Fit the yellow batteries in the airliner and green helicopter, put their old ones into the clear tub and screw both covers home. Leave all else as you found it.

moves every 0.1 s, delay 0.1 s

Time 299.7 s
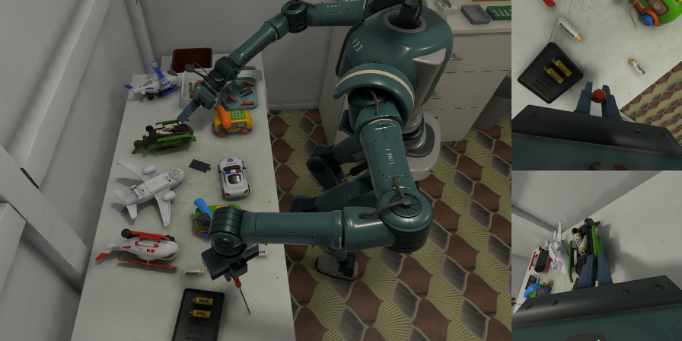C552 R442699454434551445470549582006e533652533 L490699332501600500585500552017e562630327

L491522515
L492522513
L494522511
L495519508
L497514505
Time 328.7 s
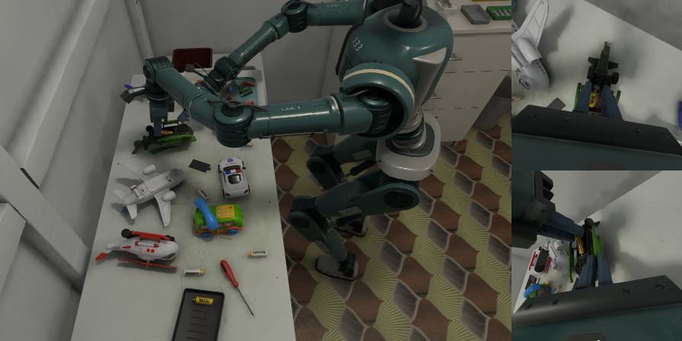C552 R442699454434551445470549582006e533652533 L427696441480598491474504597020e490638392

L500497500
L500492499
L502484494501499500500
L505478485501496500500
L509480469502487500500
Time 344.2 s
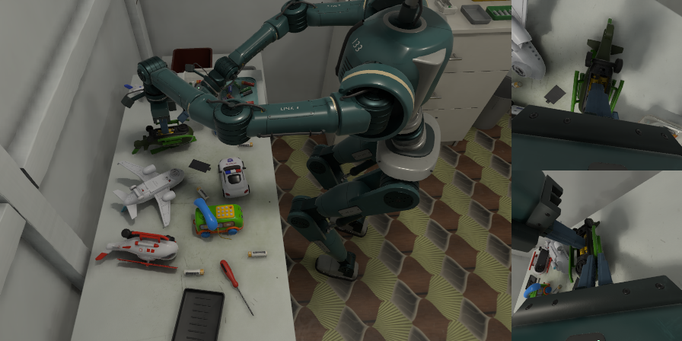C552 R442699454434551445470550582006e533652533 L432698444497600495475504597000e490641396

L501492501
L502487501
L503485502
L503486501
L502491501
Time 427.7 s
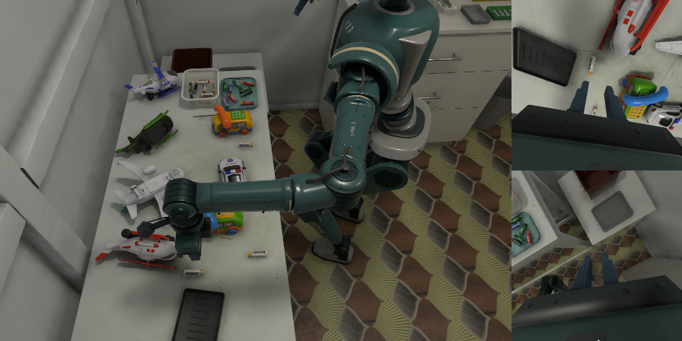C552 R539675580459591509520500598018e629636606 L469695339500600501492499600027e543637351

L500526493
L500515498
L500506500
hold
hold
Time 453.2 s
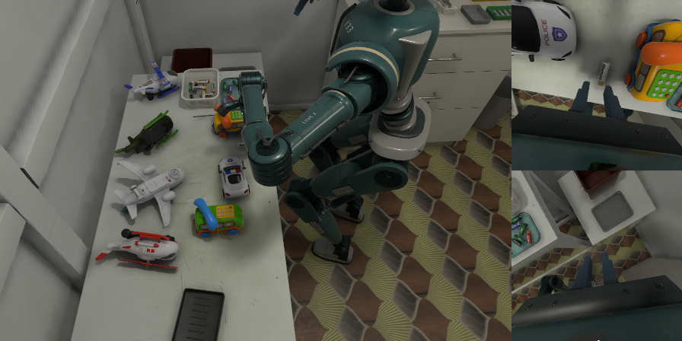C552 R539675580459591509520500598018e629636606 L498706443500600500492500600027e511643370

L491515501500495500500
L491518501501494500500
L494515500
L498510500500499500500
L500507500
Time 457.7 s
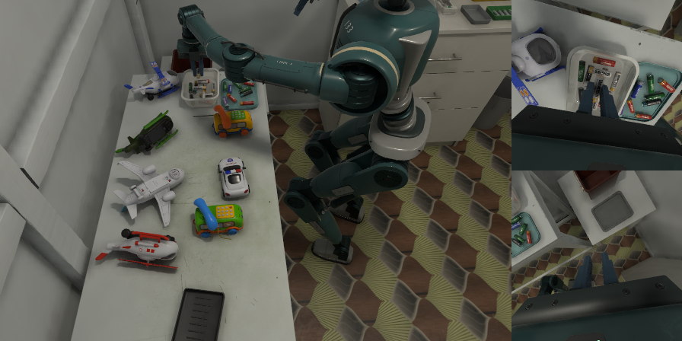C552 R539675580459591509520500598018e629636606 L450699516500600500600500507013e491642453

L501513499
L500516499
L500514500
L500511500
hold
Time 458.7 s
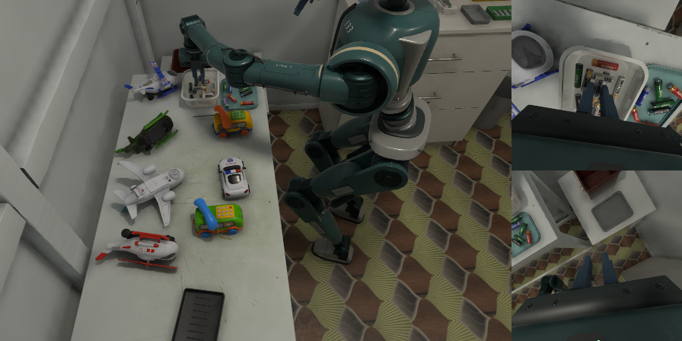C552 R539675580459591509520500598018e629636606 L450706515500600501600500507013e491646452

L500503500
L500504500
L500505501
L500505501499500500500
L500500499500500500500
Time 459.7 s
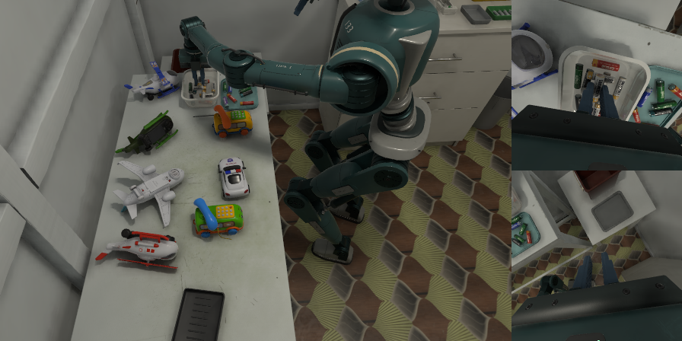C552 R539675580459591509520500598018e629636606 L450707515500600501600500507013e491646452

L500500501499500500515
L500500501499500500508
hold
hold
L500499499
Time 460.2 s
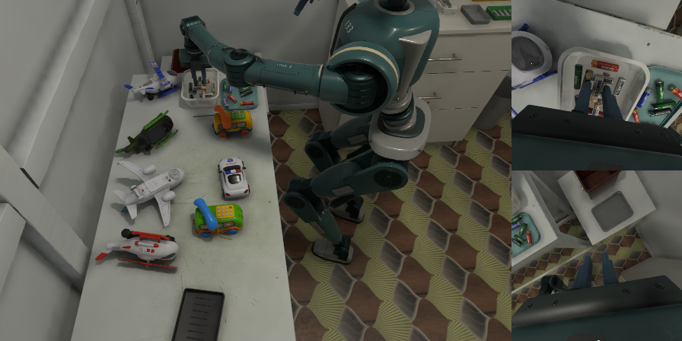C552 R539675580459591509520500598018e629636606 L450708516500600500600500507021e491646453

L500497500
L500492500500500500505
L502482500
L505473498501500500518
L514468495
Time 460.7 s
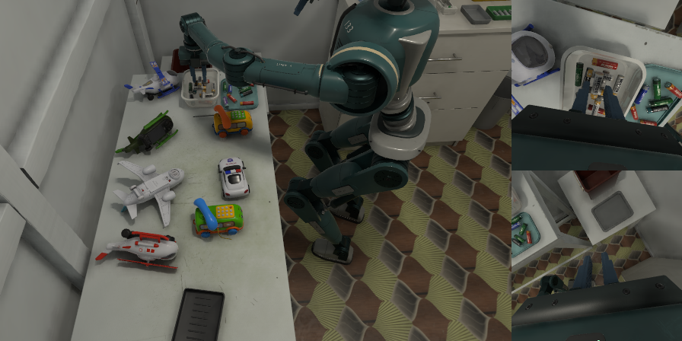C552 R539675580459591509520500598018e629636606 L451702515500600500600500507030e490642451

L525467491500500500519
L535469487
L541471484500500499511
L542474484
L538478486
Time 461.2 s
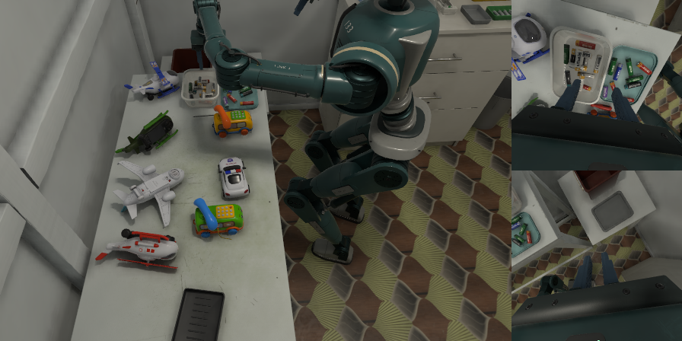C552 R539675580459591509520500598018e629636606 L468684509499600501600501507060e486635434

L528483490
L517490493
L508496497
hold
hold
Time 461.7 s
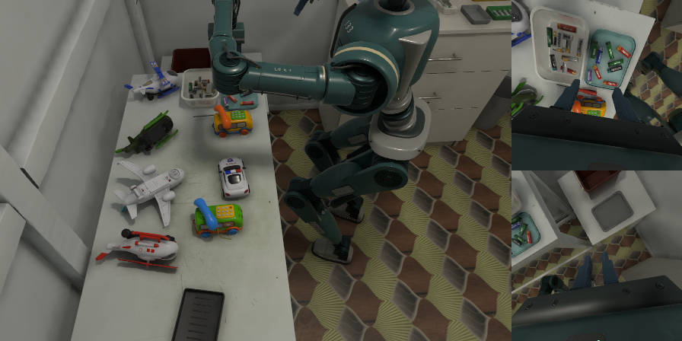C552 R539675580459591509520500598018e629636606 L478678505500600500600500507060e486633430

hold
hold
hold
hold
hold
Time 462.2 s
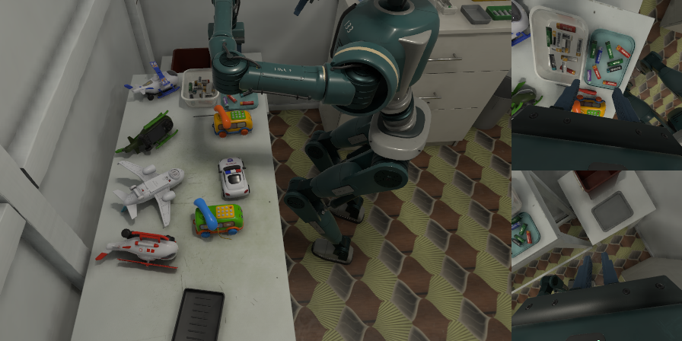C552 R539675580459591509520500598018e629636606 L478678505500600500600500507060e486633430

hold
hold
hold
hold
hold
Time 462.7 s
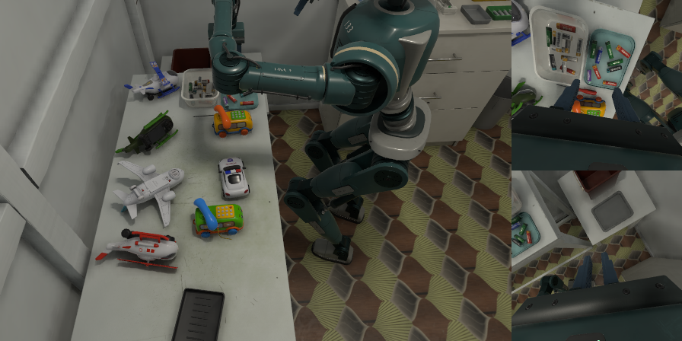C552 R539675580459591509520500598018e629636606 L478678505500600500600500507060e486633430

hold
hold
hold
hold
hold
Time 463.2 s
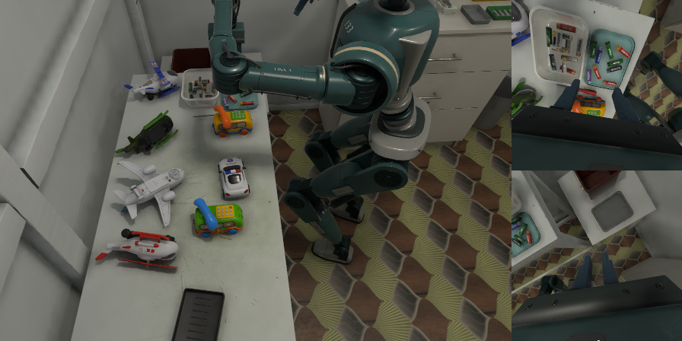C552 R539675580459591509520500598018e629636606 L478678505500600500600500507060e486633430

done
